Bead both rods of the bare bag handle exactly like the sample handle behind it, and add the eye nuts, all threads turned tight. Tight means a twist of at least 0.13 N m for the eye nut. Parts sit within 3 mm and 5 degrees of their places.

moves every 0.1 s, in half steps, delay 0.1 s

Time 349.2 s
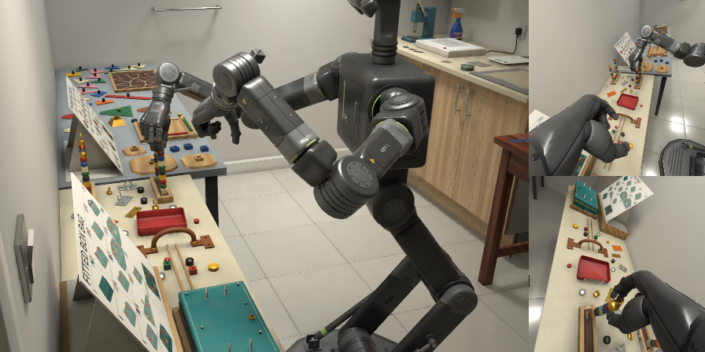C526 R424670669500600500473500404020t515529624i524564625m507565625r490540566l478539559e497651701 L480622560523592532584498446029t515484624i515422625m506456574r490459566l478461559e542625501

Rt500503500i500495500m500496500
R502498501500502500500t500503500i500497500m500495500
Rt500503499i499498499m499499499
R502498501500502500500t501513496i498494498m499495498r500500498l501500498
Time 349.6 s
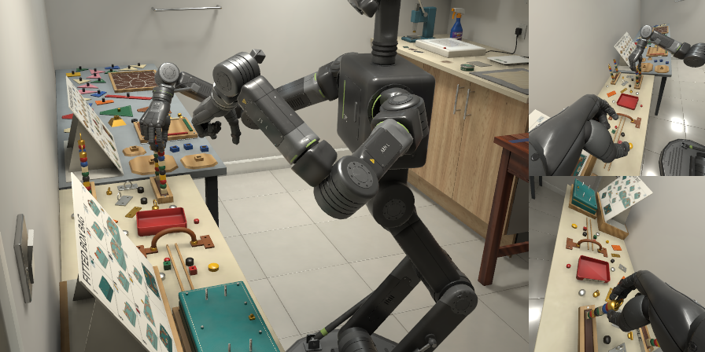C526 R424670669500600500472500404016t515531624i524561626m507562626r490540566l478539559e498651701 L480622560523592532584498446029t515484624i515422625m506456574r490459566l478461559e542625501

R503498502500502500500t502521492i498490496m499491495r500500497
R503498502499506502500m500491496l501500497
R502498501499524502500i498489496m500490496r500500497
R502498501500544500500t502515495i498492497m500492497r500500497l501500497
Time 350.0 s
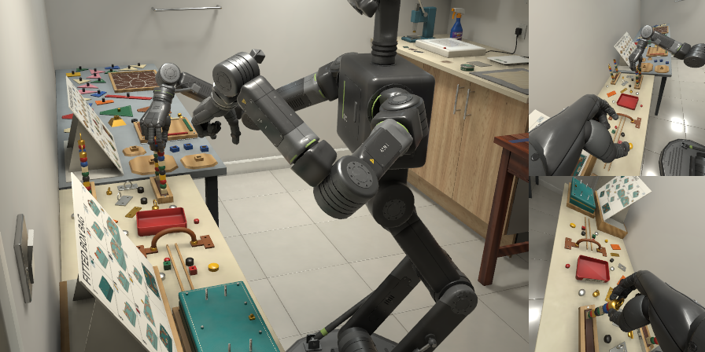C526 R424670669500600500466500406012t515534623i524560625m506562625r490540563l479539557e499653702 L480622560523592532584498446029t515484624i515422625m506456574r490459566l478461559e542625501

R502498501500556500500
R502498501500560500500r500500497l500500498
R502498501500560500500l500500498
R502498501500558500500
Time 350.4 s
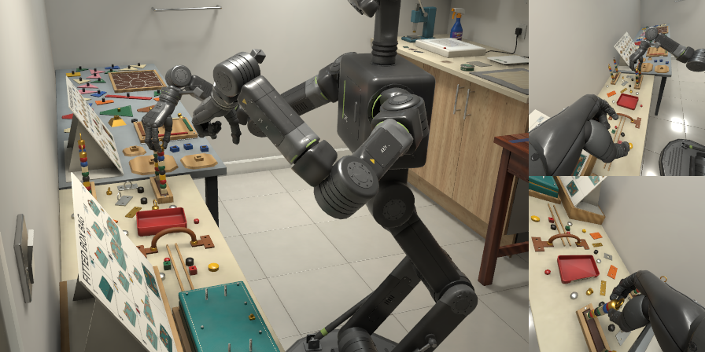C526 R424670669500600500436500423013t515533623i524561625m506562625r491540560l479539554e502658703 L480622560523592532584498446029t515484624i515422625m506456574r490459566l478461559e542625501

R503498499500556500500r499501498l500501498
R503498499500558500500
R503498499500558500500
R502498501500558500500i499492498r500501498l500501499
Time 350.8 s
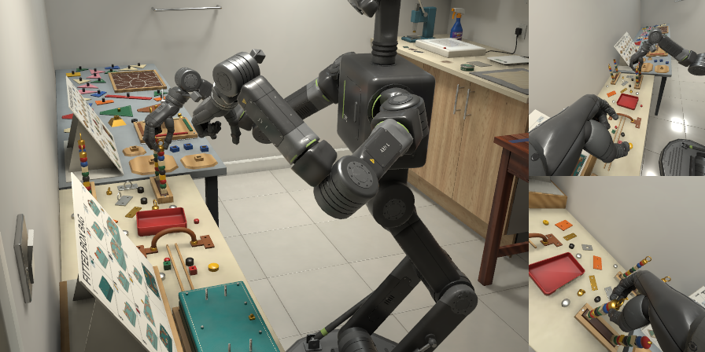C526 R424670669500600500409500458013t514533623i524561625m506562625r490541558l479540552e506664701 L480622560523592532584498446029t515484624i515422625m506456574r490459566l478461559e542625501

R502498501500558500500
R502498501500558500500
R502498501500558500500
R502498501501558498500t503515495r500502499l500501500
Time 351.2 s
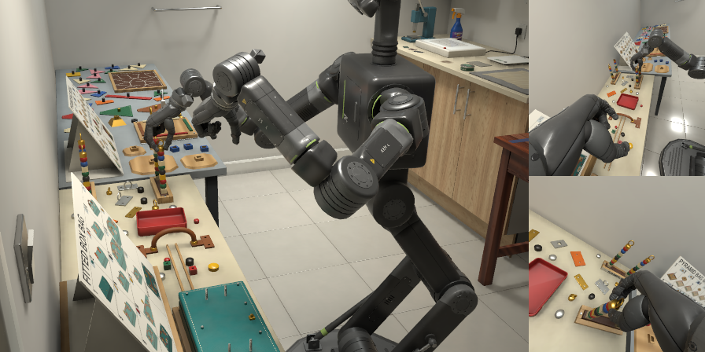C526 R424670668500600500400500491012t514533623i524560625m506562625r490542556l478541551e507666698 L480622560523592532584498446029t515484624i515422625m506456574r490459566l478461559e542625501

R502498501501558498500
R502498501500558500500
R502498501500558500500
R502498501500558500500e486488469
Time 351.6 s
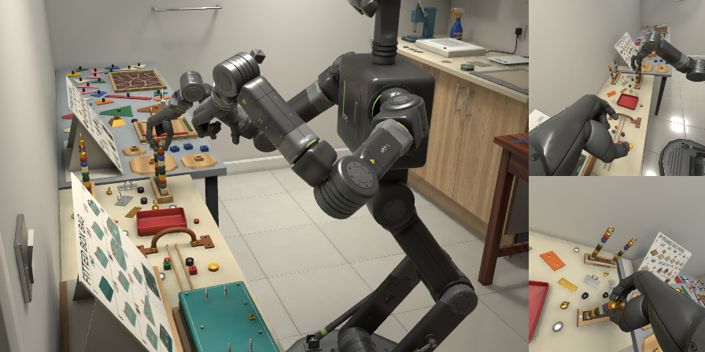C526 R424670668500600500405500531012t514533623i524560625m506562625r490543556l478542551e506667691 L480622560523592532584498446029t515484624i515422625m506456574r490459566l478461559e542625501

R502498501500554500500t504516494i498491497m500491496e481482480
R502498501500546500500t504515495i498492497
R503498502500530500500
Rt505518494i498491497
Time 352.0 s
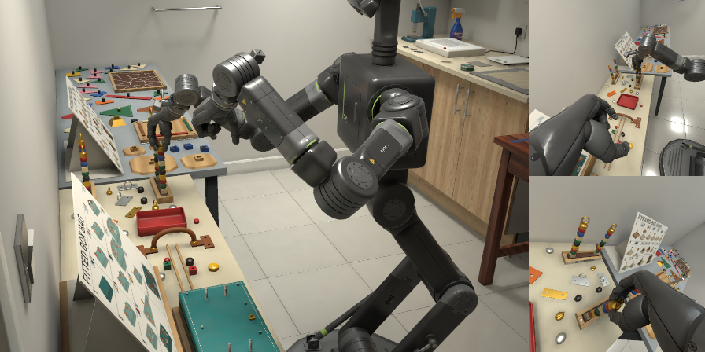C526 R424670668500600500421500561013t514533623i524560625m507562625r490543556l478542551e503664687 L480622560523592532584498446029t515484624i515422625m506456574r490459566l478461559e542625501

Rt506521493i498490497m499489496
Rt506523491i497489496m499488495
hold
R501498503500512500500
R501498503500532500500
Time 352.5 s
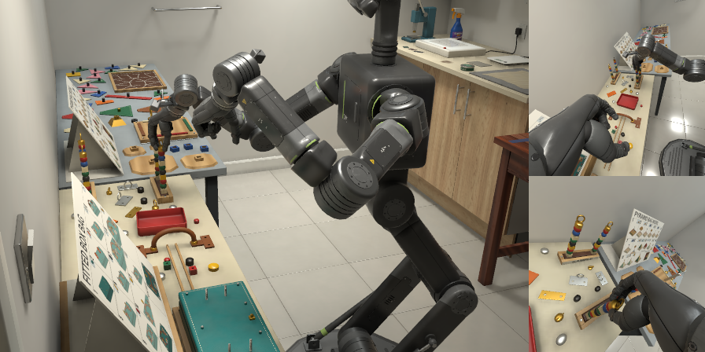C526 R424670668500600500423500563012t514533623i524560625m506562625r490543556l478542551e502664685 L480622560523592532584498446029t515484624i515422625m506456574r490459566l478461559e542625501

R502498501500546500500
R502498501500548500500
R502498501500538500500
hold
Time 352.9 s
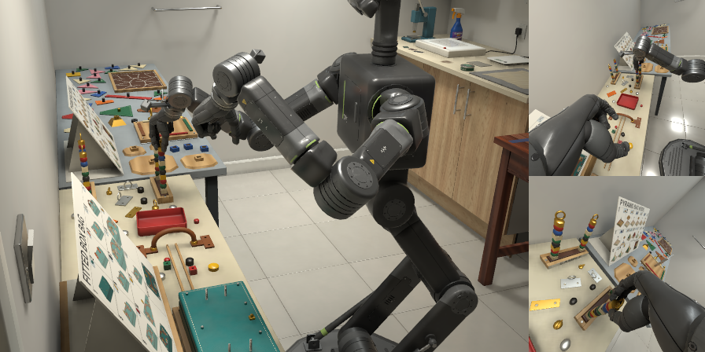C526 R424670668499600500444500583012t514534623i524560625m506562625r490543556l478542551e500660679 L480622560523592532584498446029t515484624i515422625m506456574r490459566l478461559e542625501

hold
Rt508522491
hold
R501498503498502499500
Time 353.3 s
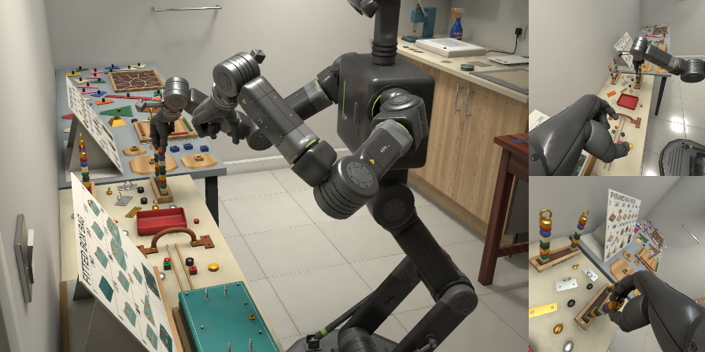C526 R424670668499600500447499585012t514534623i524560625m506562625r490543556l478542551e500660678 L480622560523592532584498446029t515484624i515422625m506456574r490459566l478461559e542625501

R501498503498510499500e498494483
R501498503500518500500e499494465
R502498501500522500500e500494456
R502498501500520500500e501494459
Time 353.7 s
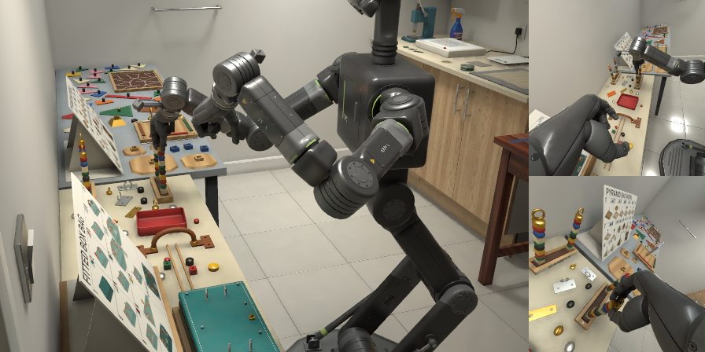C526 R424670668500600500456500590012t515533623i524560625m506562625r490543556l478542551e500659673 L480622560523592532584498446029t515484624i515422625m506456574r490459566l478461559e542625501

R503498502
hold
hold
hold
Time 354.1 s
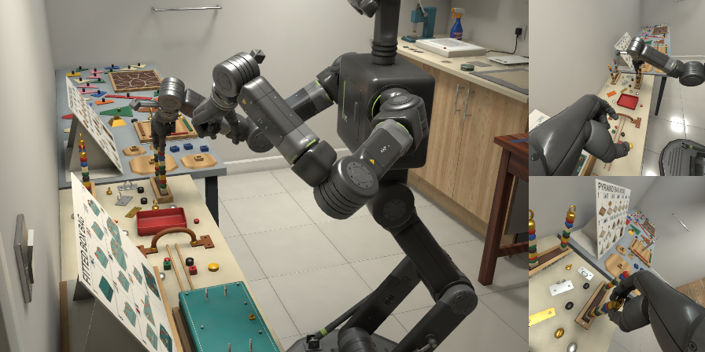C526 R424670668500600500460500592012t515533623i524560625m506562625r490543556l478542551e500659670 L480622560523592532584498446029t515484624i515422625m506456574r490459566l478461559e542625501

Rt505517494i498491497m499490496
Rt502506499i499497499m500497499
R501498503500500500500t500499500i500501500m500501500
Rt500499500i500501500
R502498501500498500500t501499500i500502500m500502500
R503496502t501498500i500502500m500502500
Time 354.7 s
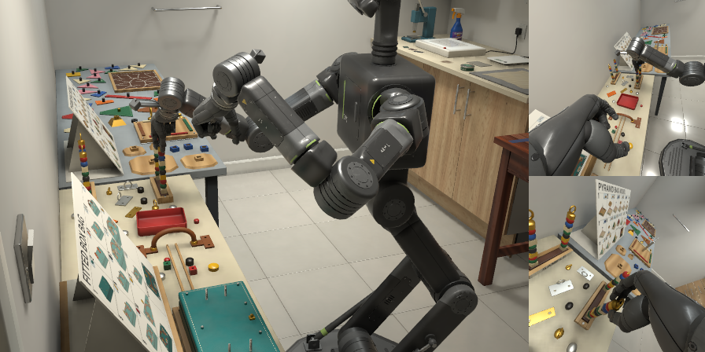C526 R424670668500600500460500592016t514531624i524562625m506563625r490543556l478542551e500659670 L480622560523592532584498446029t515484624i515422625m506456574r490459566l478461559e542625501

R503476502t501495500i500506500m500506500r500499501l500499501e497492485
R502452501t500489500i500513500m500511500r500499502l500500503e493480464
R499420486500498500500t500489500r500498506l501498505e489458436
R498408467500496500500r500499504l500499503e486442425
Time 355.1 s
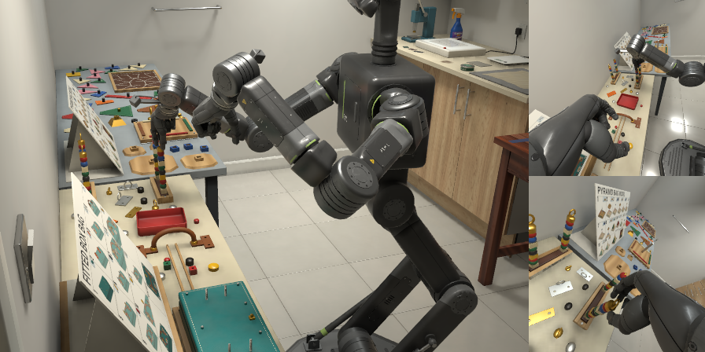C526 R424665668500600500459500591033t515524624i524572626m506572625r490542557l478541553e499655664 L480622560523592532584498446029t515484624i515422625m506456574r490459566l478461559e542625501

R494428434500494500500r500498506l501498505e488442433
R492472414500490500500r500499505e494460455
R493542429500488500500e505506496
R495600460500488500500l500500502e513546533
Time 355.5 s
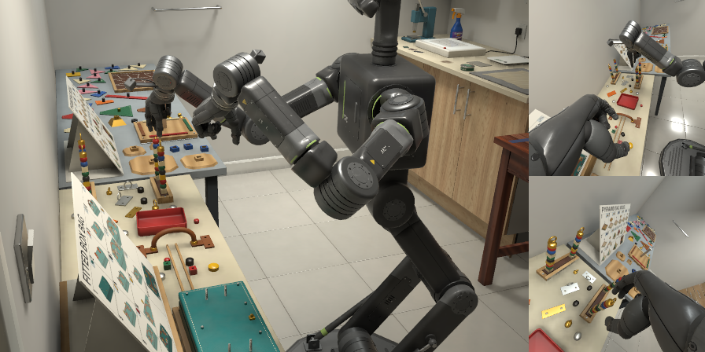C526 R423654657500600500455500589042t515519624i524576625m506576625r490540564l479539558e497648655 L480622560523592532584498446029t515484624i515422625m506456574r490459566l478461559e542625501

R501638491500490500500r500500501l500500501e519568559
R503644499499488502500e518564568
R503636502497488501500e520552562
R503628502498488499500e523544541
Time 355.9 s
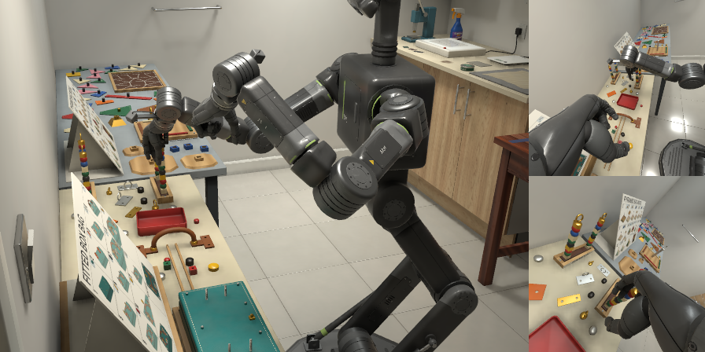C526 R422676651500600501448499586042t515518624i524576625m506576625r490540566l479539560e500658664 L480622560523592532584498446029t515484624i515422625m506456574r490459566l478461559e541625501

R503600502498492499500e521534519
R502570501499494502500
R502536501
hold
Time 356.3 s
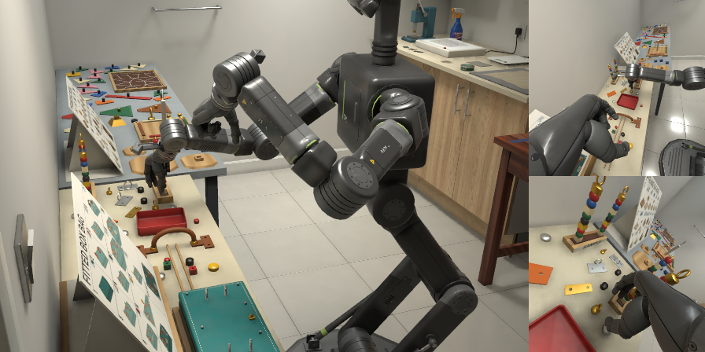C526 R422697651500600500443500582042t515518624i524576625m506576625r490540566l479539560e504665669 L480622560523592532584498446029t515484624i515422625m506456574r490459566l478461559e542625501

R502498504
hold
hold
R498514499t500504501i500495500m500495500
R496530495
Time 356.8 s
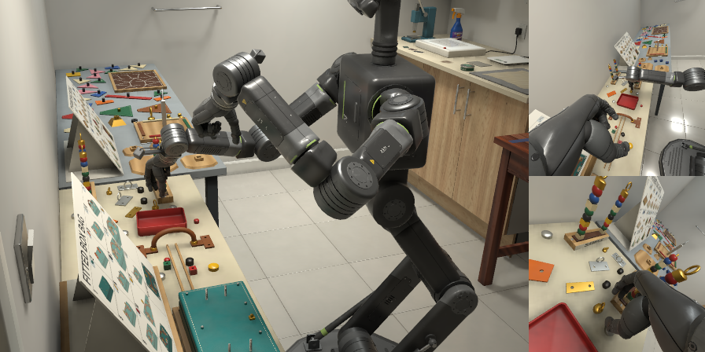C526 R422699651500600500443500582042t515518624i524576625m506576625r490540566l479539560e505666670 L480622560523592532584498446029t515484624i515422625m506456574r490459566l478461559e541625501

R495544493t500504500i500495500m500495500
R495546493t500505500i500494500m500495500
R498540496t500505500i500495500m500495500
R498528499t500504500i500494500m500495500e496494500
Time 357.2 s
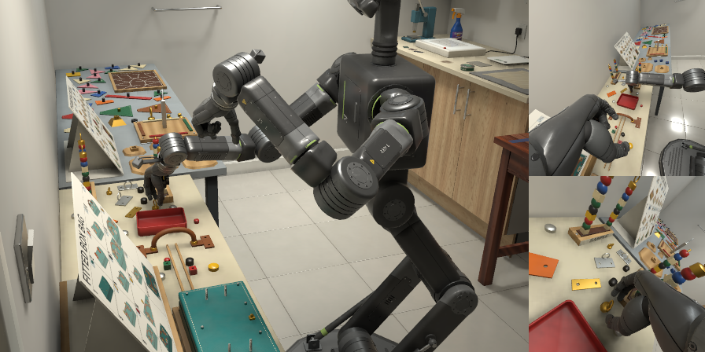C526 R421707650500600500443500582031t515523624i524570626m506570625r490540566l479539560e505666667 L480622560523592532584498446029t515484624i515422625m506456574r490459566l478461559e541625501

R498516499t500505500i500494500m500495500e493492505
R499508502t500505500i500494500m500495500e492490507
Rt500505500i500494500m500495500e496496502
R501498503t500505500i500494500m500495500
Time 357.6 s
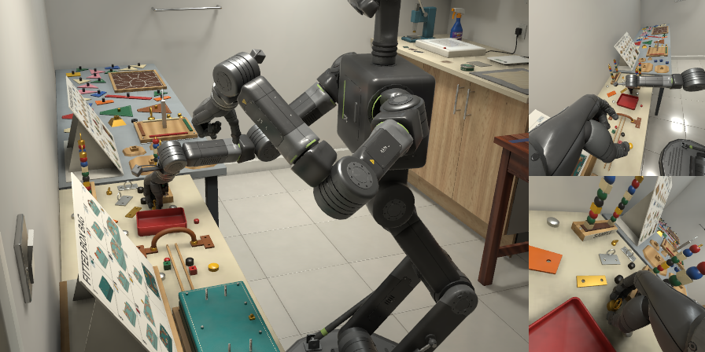C526 R420712649500600500443500582017t515529625i524562626m506562626r490540566l479539560e504665668 L480622560523592532584498446029t515484624i515422625m506456574r490459566l478461559e542625501

Rt500501500i499498500m500499500
Rt501507498i499497499m500498499l500500499
Rt501513496i499495497m500495497r500500497l501500497
R501494503t502516495i499493497m500493497
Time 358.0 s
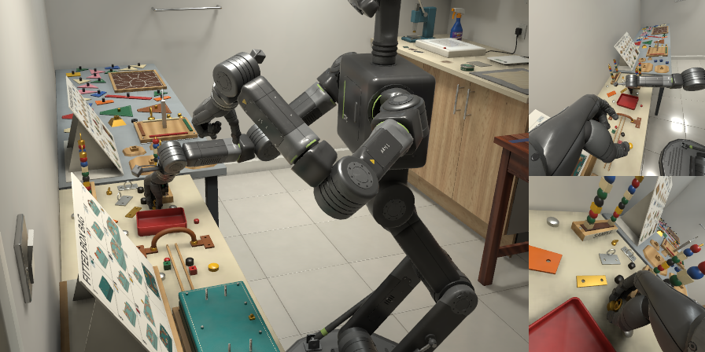C526 R420712649500600500443500582015t515530625i524560626m506561626r490540566l478539559e504665668 L480622560523592532584498446029t515484624i515422625m506456574r490459566l478461559e542625501

R504476505i498492497m500493497r500500497l501501497
R508454507t501515496m500492497r500500497l501500497
R502436508i498492498l500500498
R493428508500496500500r500500497l500500498
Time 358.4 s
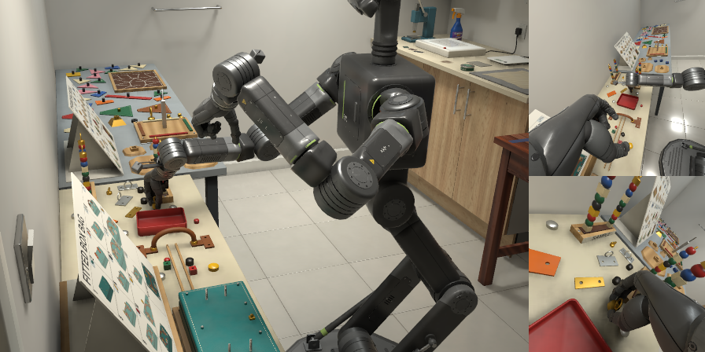C526 R421706650499600500443500582014t515531624i524560625m507561625r490540561l479539555e504665670 L480622560523592532584498446029t515484624i515422625m506456574r490459566l478461559e542625501

R476424505500482500500
R464426502501466498500t502515495r500501497l500501498
R451422502500452500500
R442418501498444499500
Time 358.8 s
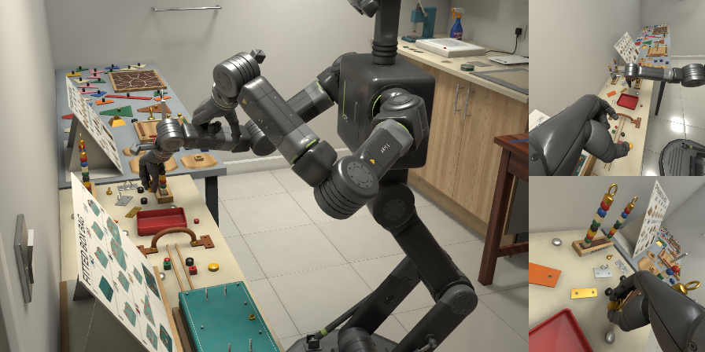C526 R416692650500600500431500572014t515531625i524560626m507561625r491541558l479540553e500659672 L480622560523592532584498446029t515484624i515422625m506456574r490459566l478461559e542625501

R438416508500442500500r499501498l500501499
R436418514500442500500
R436420528499440502500
R438426540499440502500
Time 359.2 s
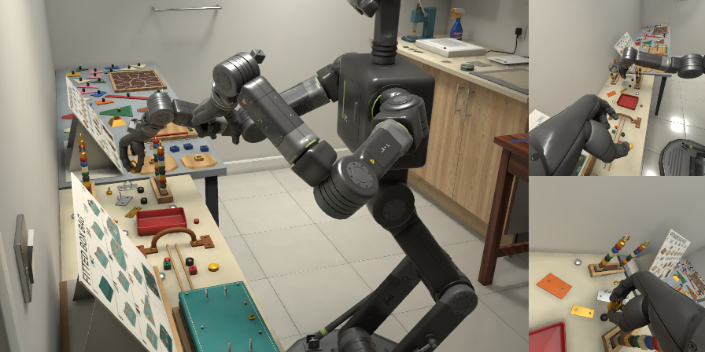C526 R404678651501600501410500545014t515531624i524560626m507561625r490541557l478541552e495651675 L480622560523592532584498446029t515484624i515422625m506456574r490459566l478461559e542625501

R443438559499440502500r500502499l500501499
R452454576499440502500
R465472593499440502500
R481486602500440500500
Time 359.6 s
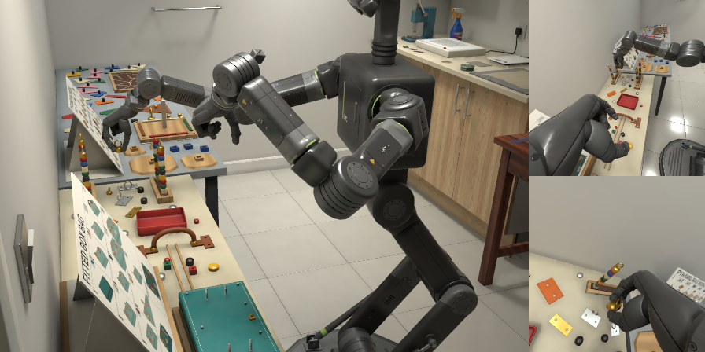C526 R392665663500600500400500500014t515531624i524560626m507561625r490543556l478542551e489636685 L480622560523592532584498446029t515484624i515422625m506456574r490459566l478461559e542625501

R502496605500440500500
R523498604500440500500
R548500592499442502500
R566498582500442500500
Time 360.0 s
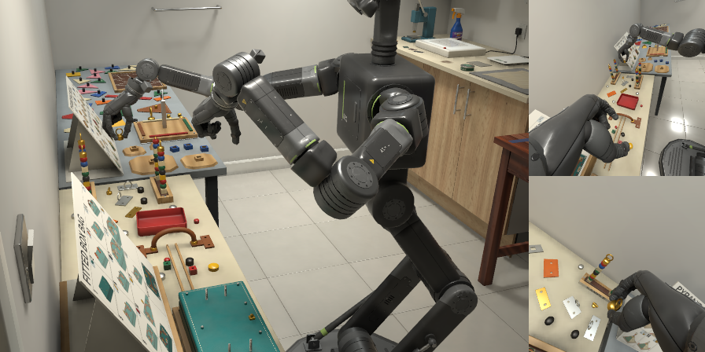C526 R391665681500600500406500465014t515531624i524560626m507561625r490543556l478542551e489632694 L480622560523592532584498446029t515484624i515422625m506456574r490459566l478461559e542625500

R577498567500442500500
R580496553500444500500
R570500535500456500500
R553500524501468498500
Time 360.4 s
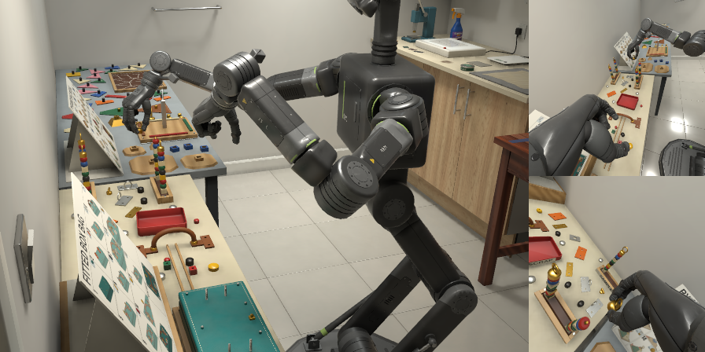C526 R405664695499600500427499432014t515531624i524560626m507561625r490543556l478542551e494638707 L480622560523592532584498446029t515484624i515422625m506456574r490459566l478461559e542625501

R531500511
R512498503499494497500
hold
hold
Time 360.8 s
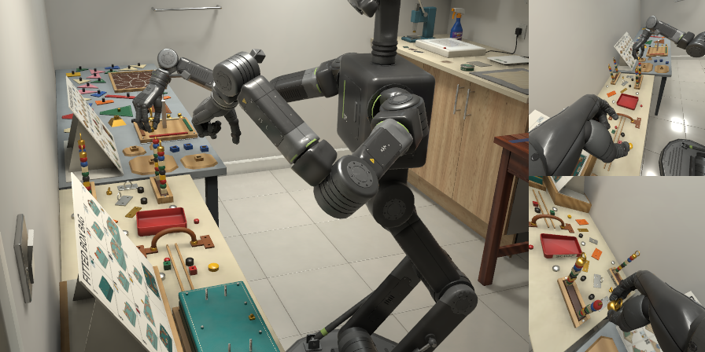C526 R411665698500600500437500422014t515531624i524560626m507561625r490543556l478542551e496640710 L480622560523592532584498446029t515484624i515422625m506456574r490459566l478461559e542625501

hold
hold
R509498496500502500500
R514500492500504500500
R519504488500506500500e515526511
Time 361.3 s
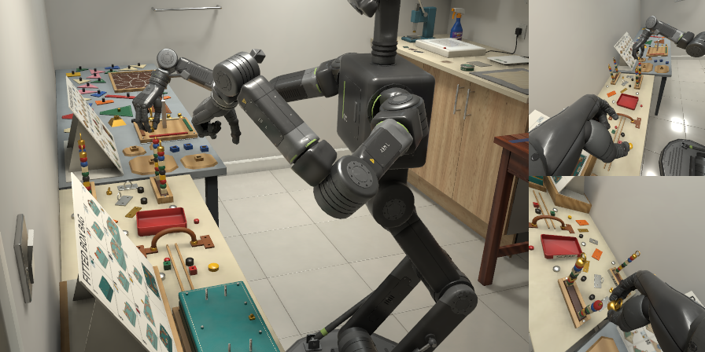C526 R412665697500600500437500422014t515531624i524560626m507561625r490543556l478542551e496641711 L480622560523592532584498446029t515484624i515422625m506456574r490459566l478461559e542625501

R519504488500506500500
R516506488500504500500
R511506493
R506508497500502500500
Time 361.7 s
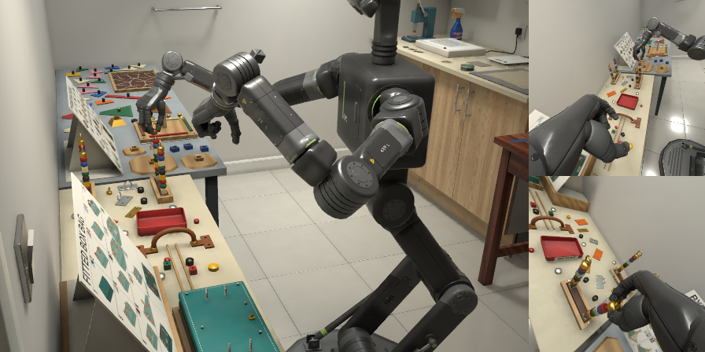C526 R415666695500600500434500425014t515531624i524560626m507561625r490543556l478542551e500647712 L480622560523592532584498446029t515484624i515422625m506456574r490459566l478461559e542625501

R503510499
R503510499
R503508499
R503506499
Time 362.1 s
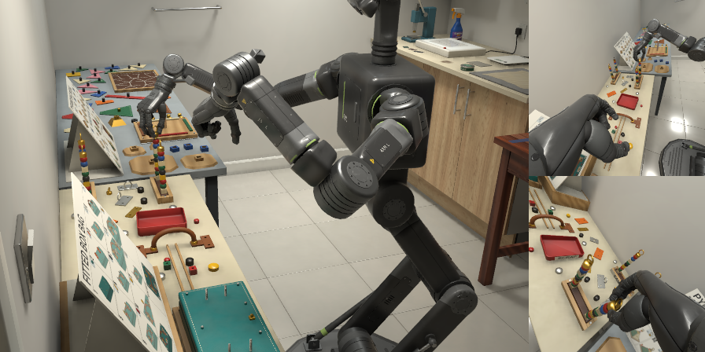C526 R415669695500600500434500425014t515531624i524560626m507561625r490543556l478542551e500648712 L480622560523592532584498446029t515484624i515422625m506456574r490459566l478461559e542625501

hold
R502500501
R503500499
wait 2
R502500501500520500500
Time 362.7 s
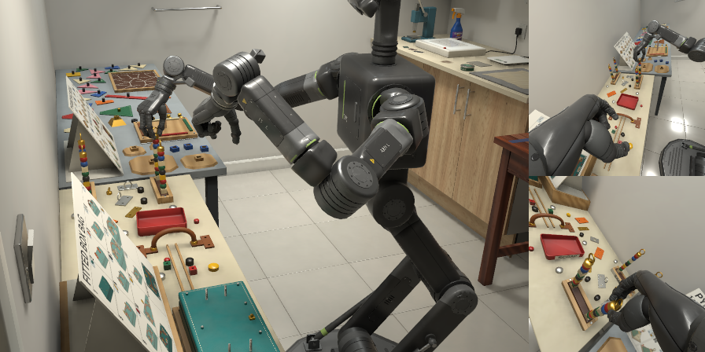C526 R415669695500600500434500425014t515531624i524559626m507560625r490543556l478542551e500648712 L480622560523592532584498446029t515484624i515422625m506456574r490459566l478461559e542625501

R502500501500544500500
R502500501500574500500
R502500501500594500500
R502500501500608500500
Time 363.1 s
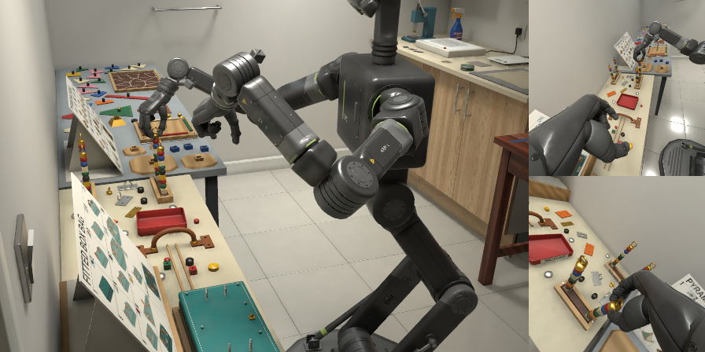C526 R415669695501600500417500445013t515531624i523559626m507560625r490543556l478542551e503653713 L480622560523592532584498446029t515484624i515422625m506456574r490459566l478461559e542625501

R502500501500610500500
R502500501500610500500i500494498m499492496
R501500503502610501500
R501500503502610501500
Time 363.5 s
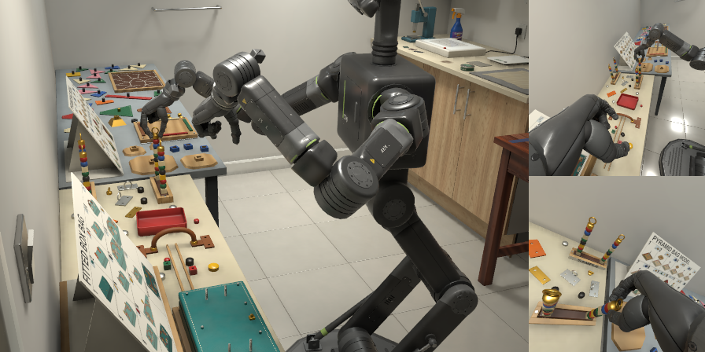C526 R415669695500600499401500514013t515531624i524559626m507560625r490543556l478542551e505659709 L480622560523592532584498446029t515484624i515422625m506456574r490459566l478461559e542625501

R501500503503610499500
R502500501501610498500
R503498502501610498500
R503498502500610500500
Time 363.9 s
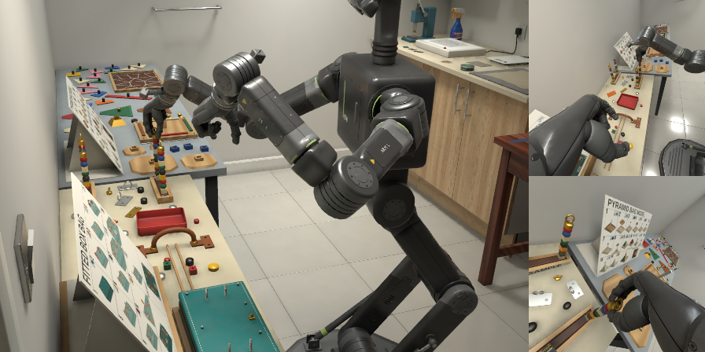C526 R415669695500600499437500577013t515531624i525558625m506560625r490543556l478542551e499657695 L480622560523592532584498446029t515484624i515422625m506456574r490459566l478461559e542625501

R503498502501608498500
R503498502503594499500
R503498502503574499500t502511497i499497499m499494498
R503498502500544500500
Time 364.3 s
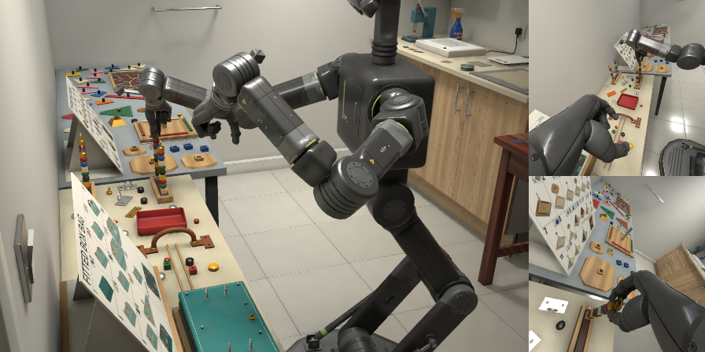C526 R415669695500600500502500600013t515531624i525558625m506560625r490543556l478542551e491642681 L480622560523592532584498446029t515484624i515422625m506456574r490459566l478461559e542625501

hold
hold
hold
hold
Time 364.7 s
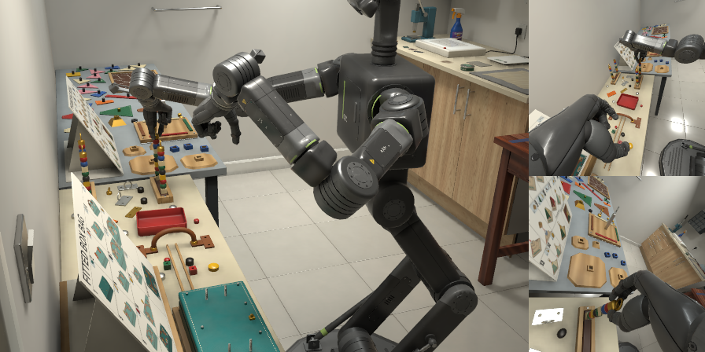C526 R415669695500600500522500598013t515531624i525559626m506561625r490543556l478542551e488633678 L480622560523592532584498446029t515484624i515422625m506456574r490459566l478461559e542625501

hold
R505500503
hold
hold
Rt502512497i499495498
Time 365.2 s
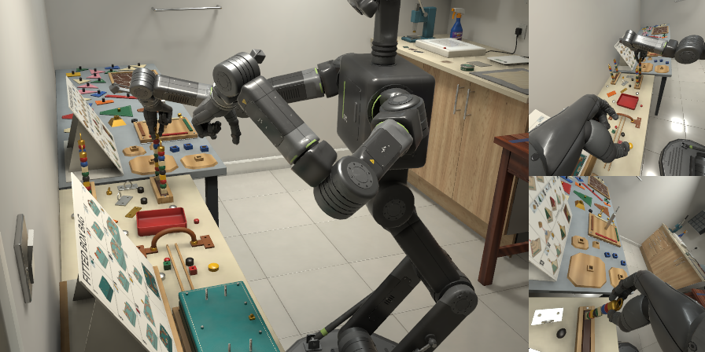C526 R415669695500600500521500598013t515531625i525559625m506560625r490543556l478542551e488634678 L480622560523592532584498446029t515484624i515422625m506456574r490459566l478461559e542625501

Rt502510498m500494498
Rt502511497
Rt501506499i499498500m500497499
Rt499500500i500500501m500501500
R502500501500498500500t500499500i500501500
Rt500499500i500502500m500502500
R502500501500488500500t500498500i500502500m500502500
R503498502500470500500t500497500i500503500m500503500
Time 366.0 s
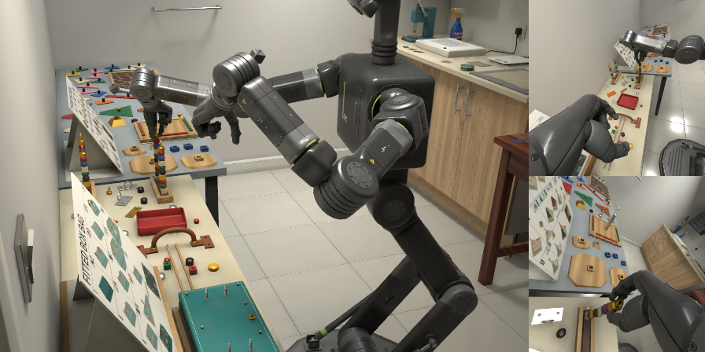C526 R415670695500600500520500598017t515529625i525561626m506562625r490543556l478542551e488634678 L480622560523592532584498446029t515484624i515422625m506456574r490459566l478461559e542625501

R503496502500444500500t500495500i500507500m500505500r500498504l500498503
R503496502500418500500t500497500l500499503
R503498502499400502500i499504500r500498507l501497504e543588569
R503498502500394500500m501501500r500500504l501499505
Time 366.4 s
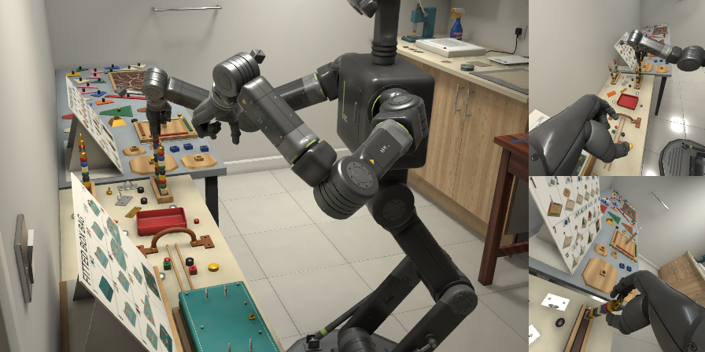C526 R415670695500600500478500598027t515525625i525567626m506567625r490541559l478541553e493647683 L480622560523592532584498446029t515484624i515422625m506456574r490459566l478461559e542625501

R503496502500394500500r500500504l500500503
R502496501500394500500t500501500r500500502l500500503
R502498501497394501500r500500502
R502498501497396501500r500500502l501499502
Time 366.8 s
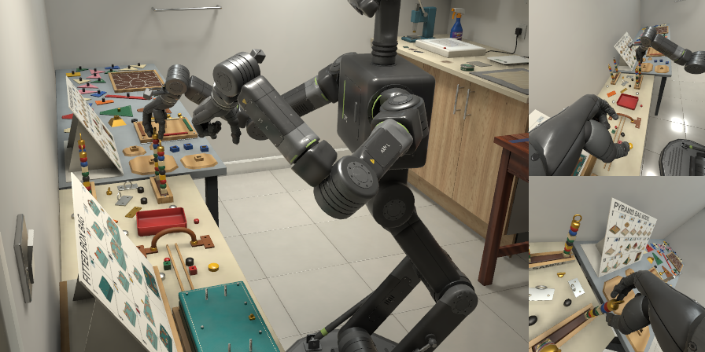C526 R416670695501600500414500551027t515525625i524568626m507568626r490541564l478539558e503660701 L480622560523592532584498446029t515484624i515422625m506456574r490459566l478461559e542625501

R502498504499396502500
R502496504500394500500r500499501
R501496503498394499500
R499496502497396501500
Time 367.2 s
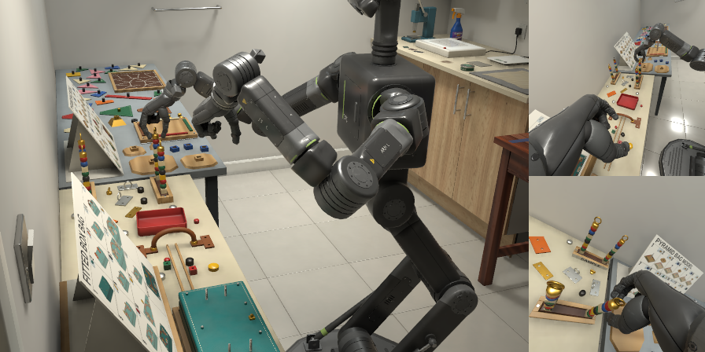C526 R416670695501600501402501481027t515526625i524568626m507568626r490540566l479539559e506659711 L480622560523592532584498446029t515484624i515422625m506456574r490459566l478461559e542625501

R499498502497396501500
R501496503497394501500
R502496501498404499500
R502496501499420502500
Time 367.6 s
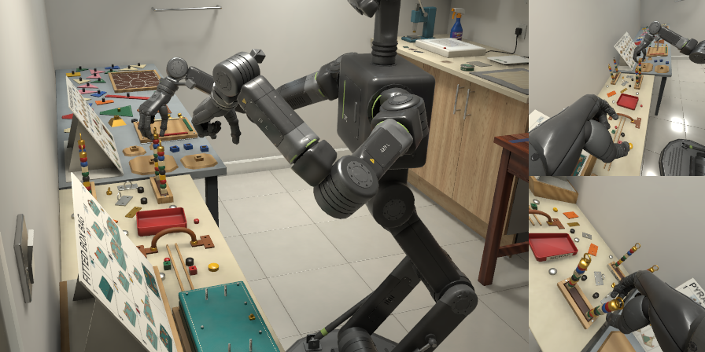C526 R416670695500600500437500423027t515526625i524568626m507568626r490540566l479539559e500647713 L480622560523592532584498446029t515484624i515422625m506456574r490459566l478461559e542625501

R503496499499444502500
hold
R503496499500492500500
hold
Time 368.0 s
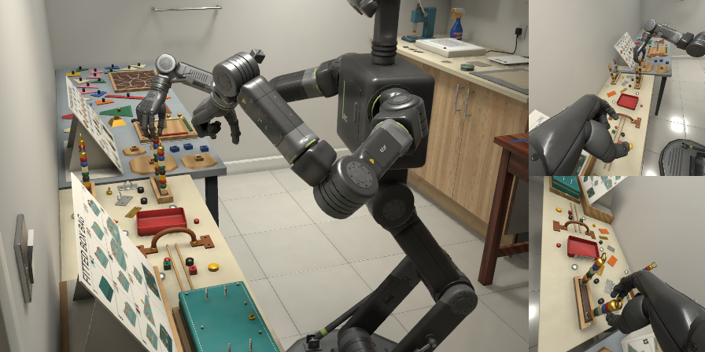C526 R416669695500600500458500409027t515526625i524568626m507568626r490540566l479539559e496641711 L480622560523592532584498446029t515484624i515422625m506456574r490459566l478461559e542625501

R502498501
R502498501500500500500t500504500i500496500m500497500
Rt500507500i500494500m500494500
R502498501500502500500i500493500
Rt500506500i500493500m500494500
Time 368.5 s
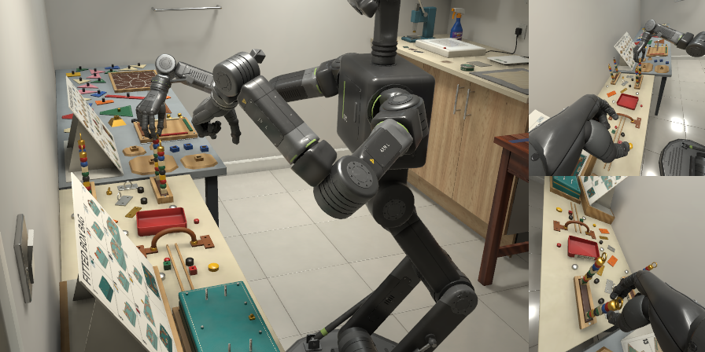C526 R416669695500600500458500409018t515530625i524563626m507564626r490540566l479539559e496640711 L480622560523592532584498446029t515484624i515422625m506456574r490459566l478461559e542625501

R503498502t500502499i500497499m500499499
R503498502500502500500t500506498i499497498m500497498
Rt501510497i499496498m499496498r500500497l500501498
R502498501500502500500t501513496i499494498m499494498l501500497
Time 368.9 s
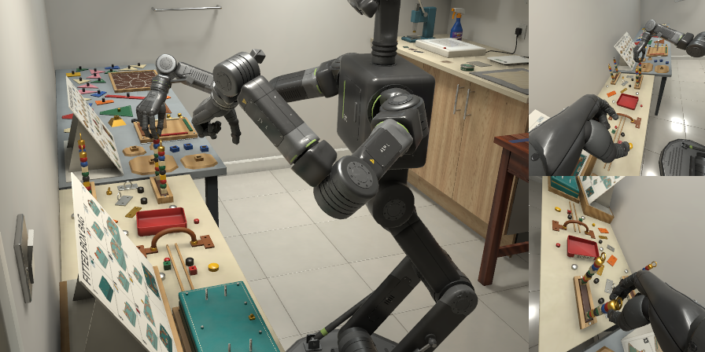C526 R416670695500600500456500410014t515532624i524561625m506562625r490540565l479539559e496641711 L480622560523592532584498446029t515484624i515422625m506456574r490459566l478461559e542625501

R503498499500506500500r500500497l501500497
R503498499500522500500t501511497i498493498r500500497l501501498
R504498500500544500500r500500497l500500498
R504498500500574500500r500500497l500500498
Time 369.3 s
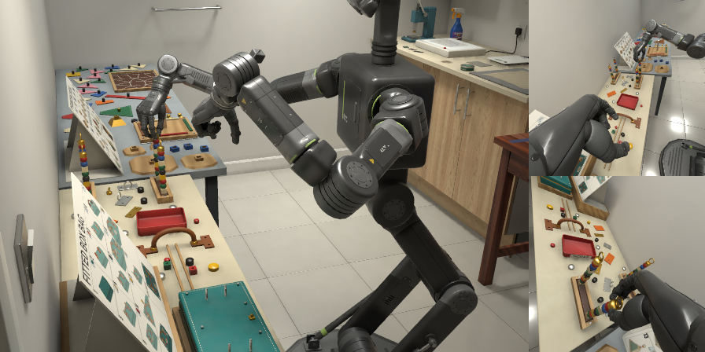C526 R416670695500600500448500415013t514533624i524561625m506562625r490540562l479540556e497643711 L480622560523592532584498446029t515484624i515422625m506456574r490459566l478461559e542625501

R504498500500596500500
R503498499500608500500r500501497l500501498
R503498499500610500500
R501498498500610500500
